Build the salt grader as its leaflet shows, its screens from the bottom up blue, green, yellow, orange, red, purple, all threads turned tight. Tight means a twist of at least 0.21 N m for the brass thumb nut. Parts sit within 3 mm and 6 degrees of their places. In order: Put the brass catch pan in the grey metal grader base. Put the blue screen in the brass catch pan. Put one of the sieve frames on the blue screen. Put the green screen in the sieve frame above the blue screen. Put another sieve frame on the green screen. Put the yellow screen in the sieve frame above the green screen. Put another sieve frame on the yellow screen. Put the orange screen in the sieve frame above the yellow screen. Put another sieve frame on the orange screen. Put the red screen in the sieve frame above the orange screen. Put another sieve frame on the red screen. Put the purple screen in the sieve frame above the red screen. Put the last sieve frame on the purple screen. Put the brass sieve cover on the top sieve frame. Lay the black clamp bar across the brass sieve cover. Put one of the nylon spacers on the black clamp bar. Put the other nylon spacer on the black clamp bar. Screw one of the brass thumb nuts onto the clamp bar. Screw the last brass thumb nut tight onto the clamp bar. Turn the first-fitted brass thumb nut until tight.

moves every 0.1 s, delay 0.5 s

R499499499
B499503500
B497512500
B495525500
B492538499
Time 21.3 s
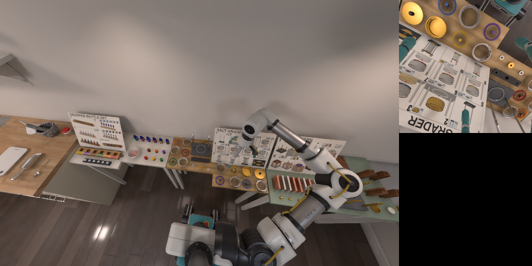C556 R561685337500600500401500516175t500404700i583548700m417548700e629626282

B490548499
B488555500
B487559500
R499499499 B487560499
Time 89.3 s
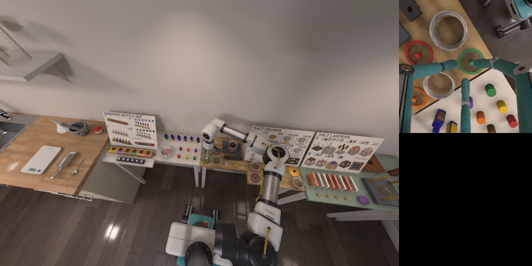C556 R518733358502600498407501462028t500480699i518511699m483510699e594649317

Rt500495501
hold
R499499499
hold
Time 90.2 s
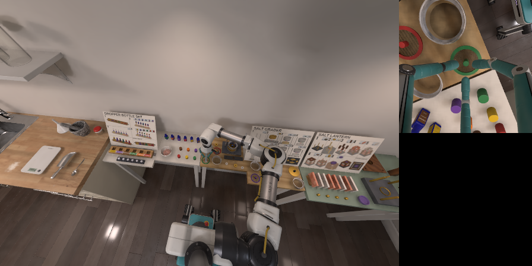C556 R515740357501600500411501454026t500480699i517510700m483510699e593653317

R498517499t500508500i495498500m507496500e499507500
R499512499t500505500i495497500m504497500
R499506499t500505500i495497500m504497500
R499503499500499501500t500504500i495497500m504498500
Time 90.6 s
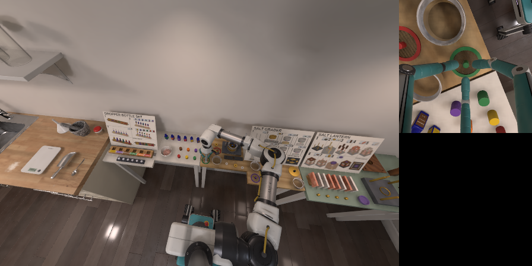C556 R515744357501600500411500454026t500480699i517510700m483510699e593655318

Rt500504499i495497498m506497498
R499499499t500508497i490494496m511494496
Rt500512495i485491493m515491493
R499496499500501500500
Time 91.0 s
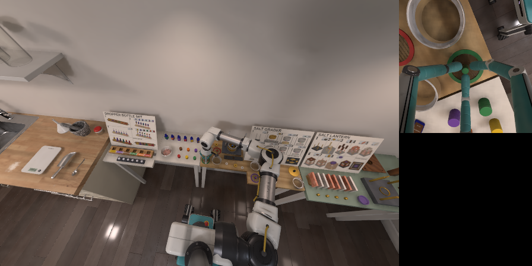C556 R515751357501600500411500454012t500488700i511506700m489506700e592658318

R499484500500503500500i486492494
R499472501500505500500m514491494
R502467502500509499500
R508469503500514499500
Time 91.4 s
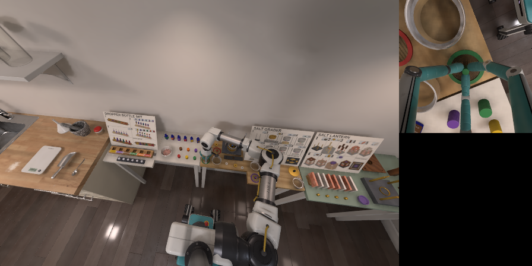C556 R515751357500600500411500454007t500491698i509505699m491506699e593658318

R518474503500518500500
R528479502500520500500
R535483501500520500500
R538486500500521500500
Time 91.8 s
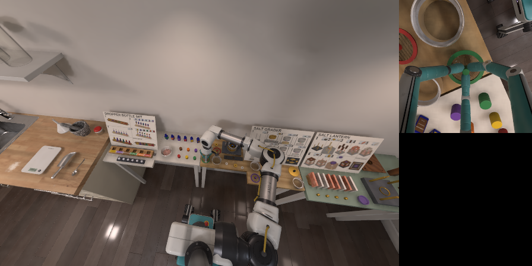C556 R516743357500600500409500459007t500491698i509505699m491506699e594654318

R540487501500521500500
R540488501500521500500
R540489502499520499500
R540490503499521499500e524494481
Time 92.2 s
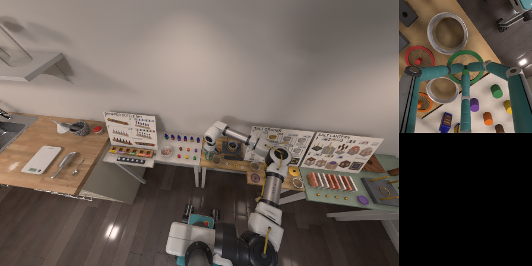C556 R525735359500600500402500482007t500491698i509505699m491506699e601650314

R541490505500521499500e522493481
R541489507500521500500
R540489511500521500500t500510497i485493494m514490494
R539492516500521499500
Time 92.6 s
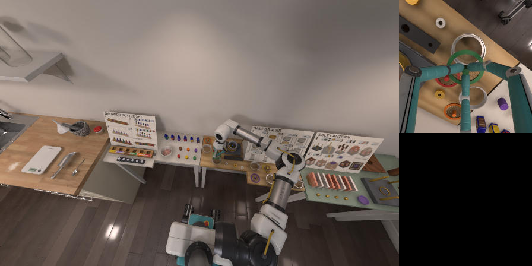C556 R541730360500600500401500512007t500491698i509505699m491506699e611648307

R537492529500520499500
R533493539500519499500
R525497543501516500500
R517503540501512499500
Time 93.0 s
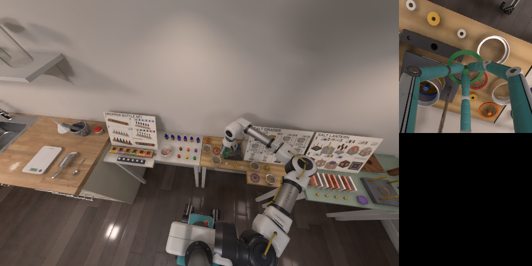C556 R555729363500600500406500535007t500491698i509505699m491505699e618647301

R510510528501508499500
R504515516
R501512506
hold
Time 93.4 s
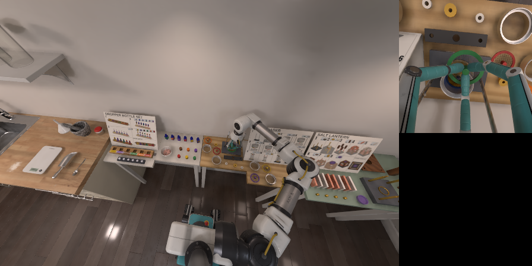C556 R568727378500600499419500558007t500490699i508505699m491505699e617648302

hold
hold
hold
R499500499
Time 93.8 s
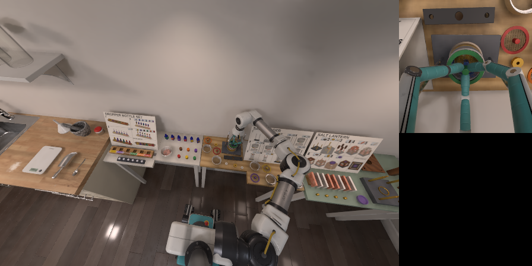C556 R570732384500600500422501562007t500490699i508505699m491505699e613650306

R498502498
R498503498
R498504498
R499504499
R499504499
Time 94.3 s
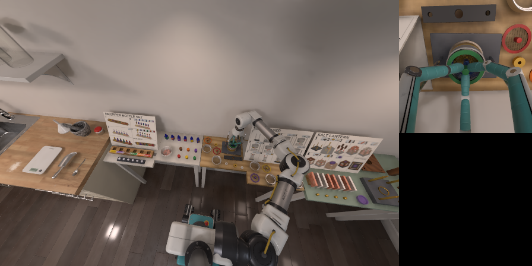C556 R570732384500600500422500562007t500490699i508505699m491505699e613651306

R499504499
R499504499i487492494m516491493
R499503499
hold
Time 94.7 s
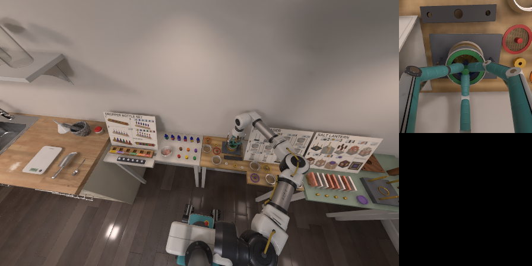C556 R570733383501600500422500562007t500490699i508505699m491505699e613651306

hold
hold
Rt500505498i493496497m508495497
Rt500501500i500500501m500500501
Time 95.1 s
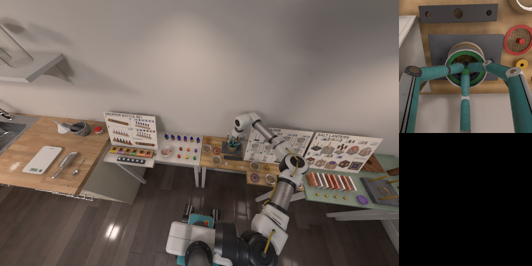C556 R570735383500600500422500562007t500491699i508505699m491505699e613652306

Rt500499500i501500500m499500500
Rt500498500i501501500m499501500
Ri502501499m499501499
Rt500498500m498501500
Rm498501500
R498499499
R498493499t500495500i505503500m494504500
R498483498t500488500i510506500m487507500
R497475491500501501500t500484500i514508500m485509500
R494474479t500483501i515509501m486508501
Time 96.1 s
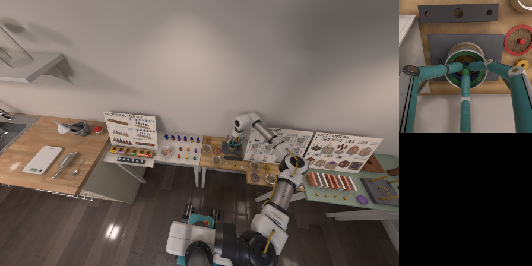C556 R570736384500600500422500562014t500487699i512507699m488507699e613652306

R488481466t500483501i515509501m487508501
R480491455t500483500i515509500m487508500
R470501451500498499500t500487500i512507500m489506500
R462506452500496500500
R454510461499492500500
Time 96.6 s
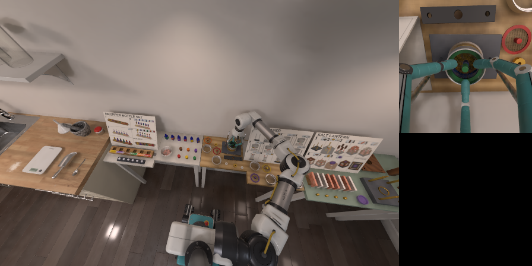C556 R569729380500600500422500563050t500469699i526515699m472516699e615649304

R447513472499489500500m499501500
R446516482499487500500e479506520
R450520488499488500500e476506521
R463523492499491500500
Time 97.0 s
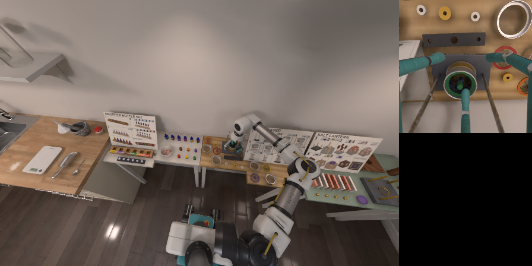C556 R560728364500600501421499561086t500450700i542525700m458524700e620648299

R478524495
R491521497500498501500
hold
hold
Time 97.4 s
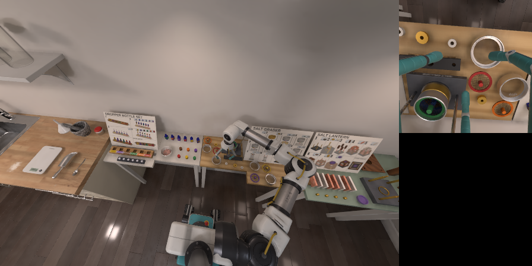C556 R542734356501600500413500549087t500450700i543525700m457525700e613649305

R499499499
hold
hold
R498508500e502510500
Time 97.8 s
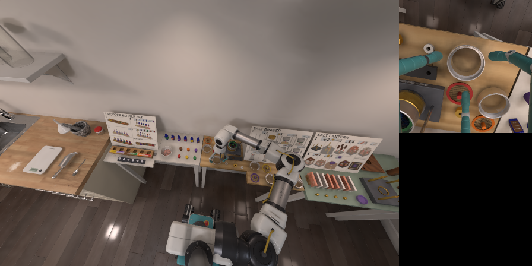C556 R537742355500600500411500545087t500450700i543525700m457525700e611653308

R498517500t500503500i498498500m502498500
R498521500t500505500i496497500m504497500
R499515500
R499509499t500505500i496498500m505498500
Rt500505500i496498500m505498500
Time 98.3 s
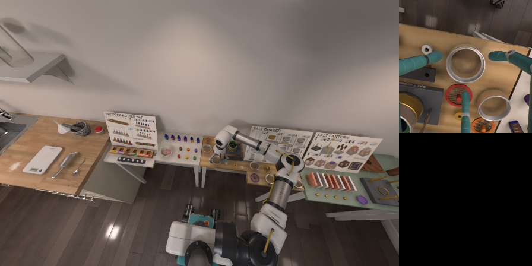C556 R537742355500600500411500545087t500450700i543525700m457525700e611654308

Rt500504499i495497499m505497499
Rt500508498i489494498m510494498
Rt500513498i483490497m516491497
R499497499
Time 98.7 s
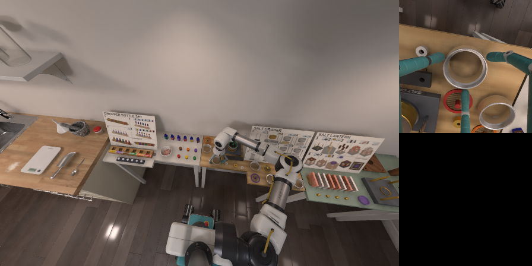C556 R536747354500600500411500545078t500455700i539523700m460523700e610656308

R501486499m515491497
R505474500500501499500t500511498
R518465503500504499500
R531462505500508500500
R543463509500511500500
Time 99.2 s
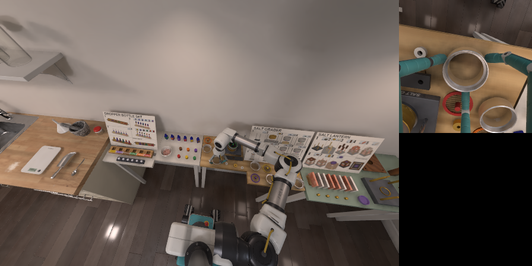C556 R536748354500600500411500545071t500459699i536521699m464521699e610657308

R547465512500512500500
R546469521500511500500
R542472529500509500500
R536477540
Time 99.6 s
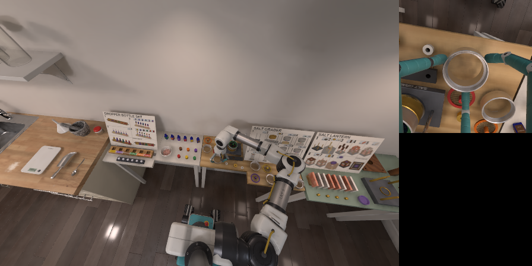C556 R543737356500600500413500549070t500459699i536521699m464521699e614652304

R530484545500503499500e487494512
R522494545
R515502539
R508511526
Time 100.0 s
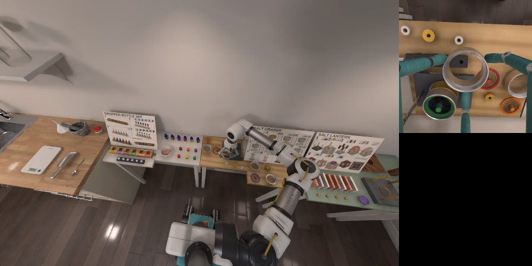C556 R559726363499600500421499561070t500459699i536521699m464521699e620648298

R504516514
R501513505
hold
hold
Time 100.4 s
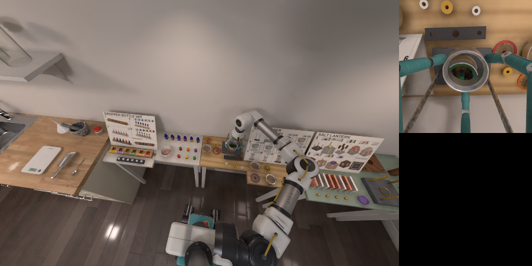C556 R569723379500600499422500563070t500459699i536521699m464521699e615647303

hold
hold
R499499498
R499501498
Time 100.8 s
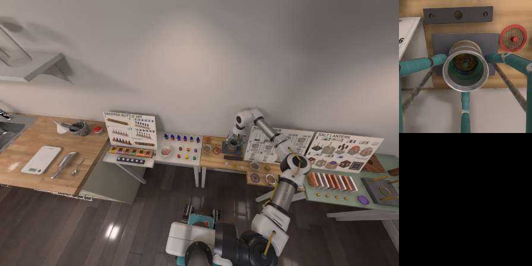C556 R570728383500600500422500563070t500459699i536521699m464521699e613649305

R499503498
R499504499
R499503499
R499503499
R499502499
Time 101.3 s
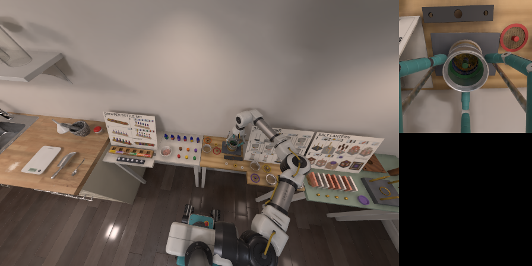C556 R570728383500600500422500563070t500459699i536521699m464521699e613649305

hold
hold
Rt500508499i488493498m512493498
Rt500503500i496498500m504498500
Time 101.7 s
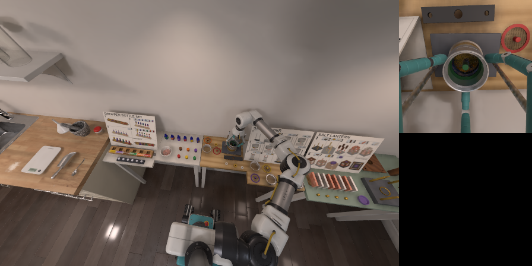C556 R570730383500600500422500563070t500459699i536521699m464521699e613650305

Rt500499500i501500500m499500500
Rt500499500i501501500m499501500
Rt500498500i501501500m499501500
Rt500498500i502501500m498501500
Rt500497500i502501500
Rm498501500
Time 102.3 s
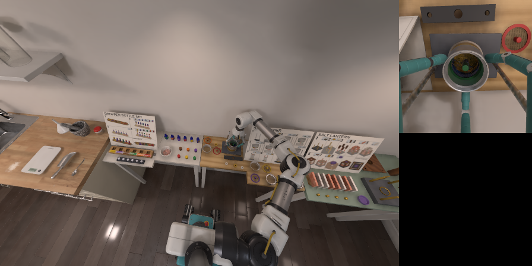C556 R570731383500600500422500563075t500456699i538522699m462522700e613651305

R499497499
R499488498t500499500
R499479496500499500500t500503500i498498500m502498500
R500475487500496500500t500508500i493496500m507495500
R503478475500493500500t500512500i490494500m510494500
R509484460500489500500t500512500i490494500m511494500
R514490448500487500500t500511500i490494500m511494500
R523497443500487500500t500511500i490494500m511494500
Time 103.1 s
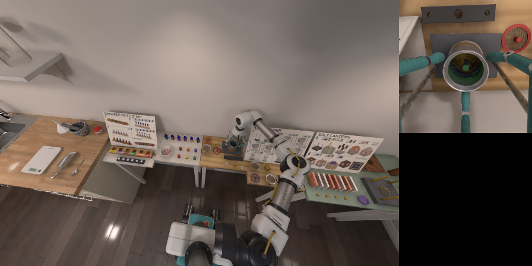C556 R570729383500600500422500563079t500454699i540523699m460523700e613649304

R530502445499489500500t500510500i490494500m509495500
R540506454t500504500i495497499m505497499
R548509463499499500500i499500500m501499500e530505454
R554510472499503500500t500501500i498499500m502499500
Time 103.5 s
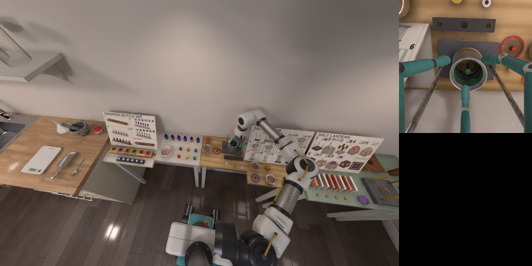C556 R573721370500600501415500553048t500470699i527516699m474515700e623646295

R557510477499506500500t500506498i492496498m508496498
R558511481499507500500t500501500i499500500m501499500
R559512483500508500500t500504500i495497499m505497499
R559513483500509499500t500498501i503502501m496502501
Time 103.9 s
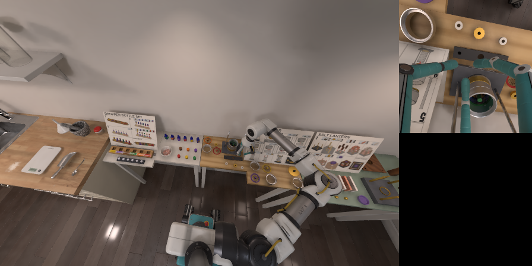C556 R585723355500600501410500544029t500478699i518510699m482510699e636648278

R559514484500509499500
R554516486500508499500i504502501e508505474
R546519488500507500500
R531521492500505499500
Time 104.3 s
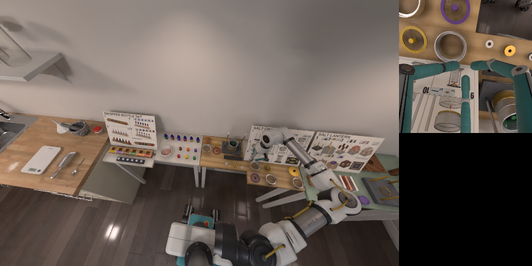C556 R609727346499600500414499552021t500482699i515509698m486508699e643650263

R516522495
R505515498500501499500
R500506499
hold
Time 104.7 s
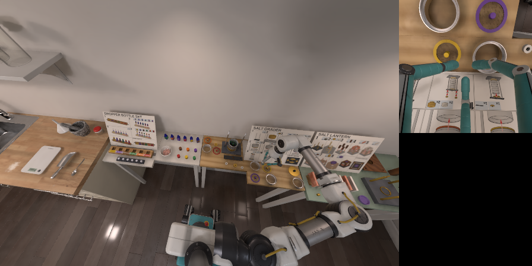C556 R627732342500600500420499559026t500480699i517510699m483510699e646653253

R498499499
hold
R498500499
R498506499
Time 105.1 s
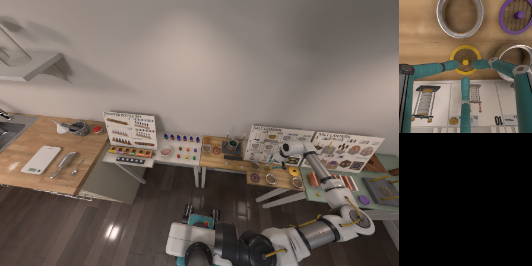C556 R633740340500600500422500562027t500480699i517510699m483510699e646654252

R498513499
R498518500
R499519500t500502500i498499500m502499500
R498516499t500507500i493496500m507496500
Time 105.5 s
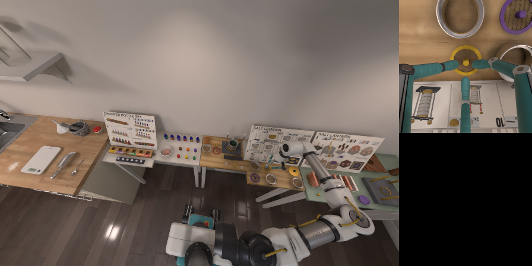C556 R633740340500600500422500562027t500480699i517510699m483510699e646654252

R498512499t500501500i499499500m501499500
Rt500504499i494496498m506496498
R499501499t500501500i499499500m501499500
Rt500503501i497499501m503499501
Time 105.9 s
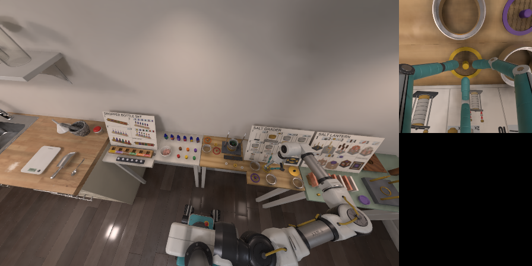C556 R633746340500600500422500562026t500481699i517510699m483510699e646656253

Rt500503501i498499501m502499501
R499499499t500504500i497498500
Rt500504498i496497498m505497498
Rt500507497i490494496m510494496
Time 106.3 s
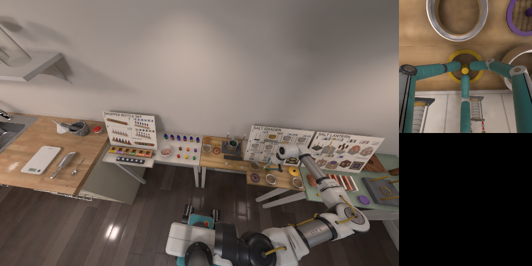C556 R633749340500600500422500562013t500486699i511506698m489506698e646657254

Rt500511495i485491493m515491493
Rt500511496
Rm514492494
hold
hold
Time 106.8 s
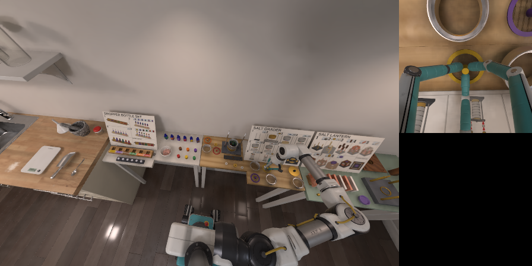C556 R633750340500600500422500562009t500489699i510505699m491505699e646657253

R496485501
R492471503500499500500
R481460508500498500500
R468459512500496500500
R456465515500496500500e493488523
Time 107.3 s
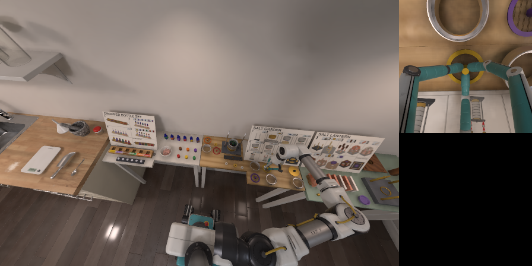C556 R633750340500600500422500562007t500490698i509505699m492505699e646657253

R448471516500495500500e492488525
R444477515499495500500
R443480515499495500500
R443481516500496500500
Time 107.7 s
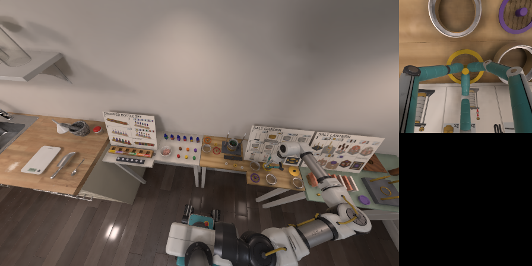C556 R629740342500600500421500561007t500490698i509505699m492505699e645654256

R443482516500496500500
R443483518500497501500
R444483522500497501500e478491538
R448484527500499500500
